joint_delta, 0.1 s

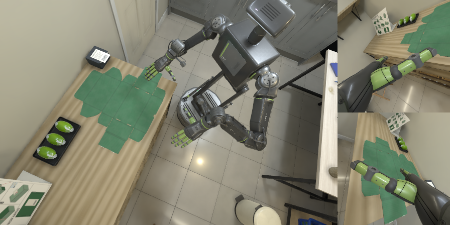R joints 33 20 -18 126 20 -115 29, 457 -182 985, 0 0 -100, 100 0 0, 96, tips 123 19 41, 27 146 94, 4 153 102, -18 145 97, -39 125 82. L joints 62 49 -45 112 52 -94 45, 517 234 1041, 0 0 -100, -100 0 0, 96, tips 123 -19 41, 27 -143 97, 4 -154 102, -17 -147 95, -39 -125 83. Torso joints 433. Base. Camera 758 296 1885, -23 -24 -94, -87 49 9

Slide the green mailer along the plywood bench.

R501500499500499500500500t500500500i500500500m500500500r500499500l500500500 L500501500500500501500500t499501501i500500500r500499498l500500499 B512550450
